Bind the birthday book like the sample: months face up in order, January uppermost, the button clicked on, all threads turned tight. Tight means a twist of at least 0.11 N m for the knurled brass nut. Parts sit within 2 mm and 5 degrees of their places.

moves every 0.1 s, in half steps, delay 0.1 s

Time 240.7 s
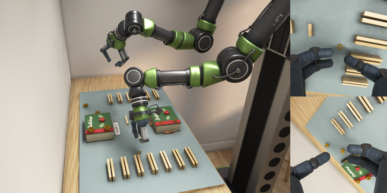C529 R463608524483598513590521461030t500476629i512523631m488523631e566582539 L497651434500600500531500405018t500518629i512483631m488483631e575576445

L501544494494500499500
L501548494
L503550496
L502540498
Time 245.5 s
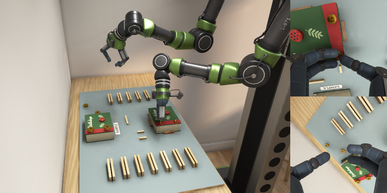C529 R463608524483598513590521461030t500476629i512523631m488523631e566582539 L519650468500600500496500400002t500511629i512491630m488492630e598585452

L500512500
L502510500t500498499i500502500
L502508498t500499500i500501500m500501500
Lt500501500i500499500m500499500
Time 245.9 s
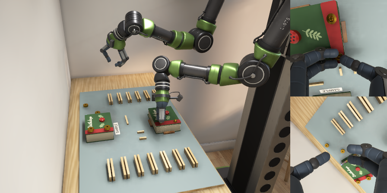C529 R463608524483598513590521461030t500476629i512523631m488523631e566582539 L518652468500600500496500400002t500511629i512491631m488492630e598585452

Lt500502500i500497500m500497500
L502500500t500504500i500496500m500496500
Lt500505500i500494500m500493500
Li500495500
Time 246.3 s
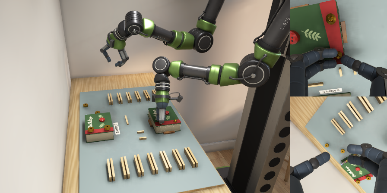C529 R463608524483598513590521461030t500476629i512523631m488523631e566582539 L518652468500600500496500400009t500514629i512488630m488488630e598585452

Lt500503500
L502494498
L501472496500502500500
L498448488500504500500
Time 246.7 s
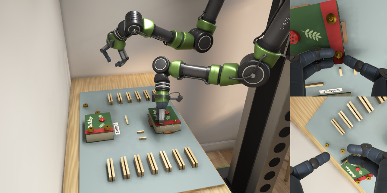C529 R463608524483598513590521461030t500476629i512523631m488523631e566582539 L518651468500600500496500400015t500517629i512484631m488484631e598585452

L488430462498510502500
L478426432494516501500
R494500497500500498500 L469428410492522501500
R482504495498498498500 L464432400490526501500
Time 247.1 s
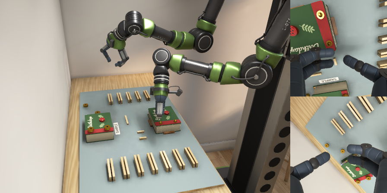C529 R463608524483598513590521461030t500476629i512523631m488523631e566582539 L515639458500600498488498401015t500517629i512484631m488484631e599585449

R468508495497498495500 L463436395490528501500
R456514494495496493500 L461438395488528500500
R445516492495494493500 L461438395488526500500
R435520490493494491500 L463438395488526502500
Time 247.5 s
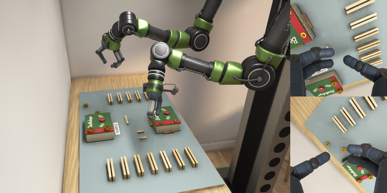C529 R456610523487599511591516463030t500476629i512523631m488523631e559579537 L507628440499600492471492405015t500517629i512484631m488484631e598585446

R423524489493494491500 L463438395490526502500
R411526485492492489500 L463438395490528502500
R399532483490490486500 L463438395490528501500
R393532484490490486500 L463438395488528500500
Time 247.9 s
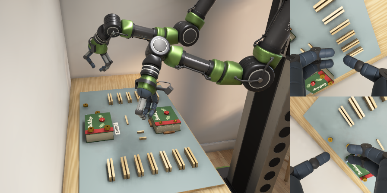C529 R440616521494600506594508466030t500476629i512523631m488523631e543571535 L500617421496599486456486412015t500517629i512484631m488484631e594584443

R405528486490492488500 L464440402490526502500
R428520491491494493500 L469446410490522502500
R460510494495496495500 L476456430492518501500
L485466449494514501500
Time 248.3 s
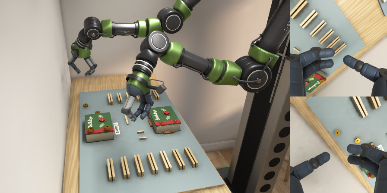C529 R426620519501600500595500470030t500476629i512523631m488523631e527556533 L493608405493598481444481420015t500517629i512484631m488484631e589582439

L494480471
hold
hold
hold
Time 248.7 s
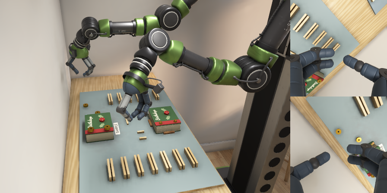C529 R426620519501600500596500471030t500476629i512523631m488523631e526555533 L492605401492598480441479422015t500517629i512484631m488484631e588582438

hold
R502506500e496504499 L502506502e496506499
R504518501e496518499 L502520500e496520499
R504536501e496534499 L504536501e496536499
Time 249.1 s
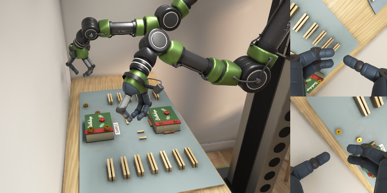C529 R425622519500600500596500471030t500476629i512523631m488523631e526557533 L491607401492598480441479422015t500517629i512484631m488484631e588583438

R504550501e496542499 L502552500e498546500
R502560500e494544499 L502560500e500550500
R502560500e494544499 L502560500e498550500
R502554500e494544499 L502554500e498550500
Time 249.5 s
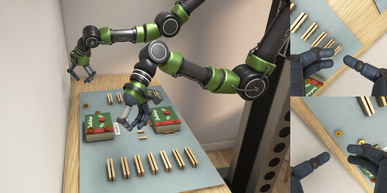C529 R425632519500600500596500471030t500476629i512523631m488523631e526565533 L491617401492598480441479422015t500517629i512484631m488484631e589592438

R502548500e496546499 L502550500e496550499
R504548501e496548499 L502550500e496550499
R504548501e496548499 L502550500e496550499
R504550501e496546499 L502550500e496550499
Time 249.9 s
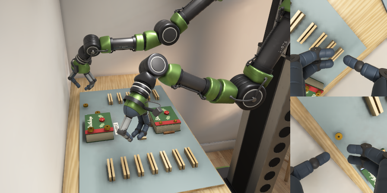C529 R426641519500600500596500471030t500476629i512523631m488523631e526574533 L491626401492598480441479422015t500517629i512484631m488484631e589601438

R502548500e496546499 L502548500e496550499
R502544500e496548499 L502544500e494550499
R502534502e498546500 L502534500e492546499
hold
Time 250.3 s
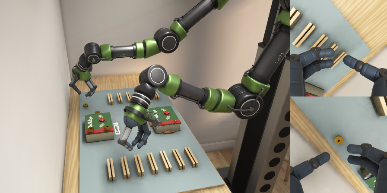C529 R426650519501600500596500471030t500476629i512523631m488523631e526584533 L491634401492598480441479422015t500517629i512484631m488484631e588610438

hold
hold
hold
hold
